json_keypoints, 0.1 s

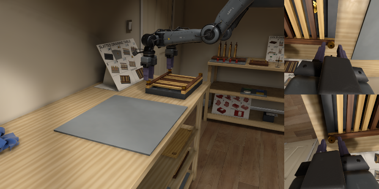R 511 -147 96, 0 0 -100, 8 100 0, 40. L 559 181 96, 0 1 -100, 28 96 1, 40. Base. Camera 138 1503 469, 31 -89 -32, -94 -33 0
{"right": {"points": [511.1, -147.4, 215.6, 508.2, -176.8, 95.5, 513.3, -117.3, 95.7]}, "left": {"points": [559.2, 180.2, 216.3, 567.7, 209.8, 96.4, 550.8, 152.0, 96.1]}, "base": [0.0, 0.0, 0.000]}

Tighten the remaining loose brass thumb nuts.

{"right": {"points": [510.9, -147.5, 203.6, 508.3, -173.9, 83.6, 512.9, -120.4, 83.7]}, "left": {"points": [559.0, 178.9, 203.8, 566.7, 205.6, 84.0, 551.4, 153.6, 83.7]}}
